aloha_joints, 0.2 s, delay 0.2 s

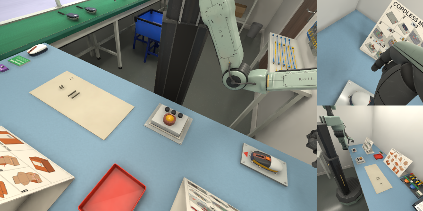R joints -58 33 92 -39 -110 66, 503 449 181, 3 7 -100, 90 -43 0, 68, tips 19 -3 149, 20 116 150, 8 53 90, -14 48 80. Torso joints 650. Base. Camera 746 -151 621, -64 6 -76, -4 99 11
[-1.005, 0.574, 1.608, -0.678, -1.927, 1.150, 0.59, 0.019, -0.003, 0.149, 0.020, 0.116, 0.150, 0.008, 0.053, 0.090, -0.014, 0.048, 0.080, 0.650, 0.000, 0.000, 0.000]

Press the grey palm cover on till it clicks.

[-1.005, 0.583, 1.614, -0.683, -1.937, 1.140, 0.59, 0.020, -0.003, 0.149, 0.020, 0.115, 0.150, 0.008, 0.053, 0.089, -0.014, 0.048, 0.080, 0.650, 0.000, 0.000, 0.000]
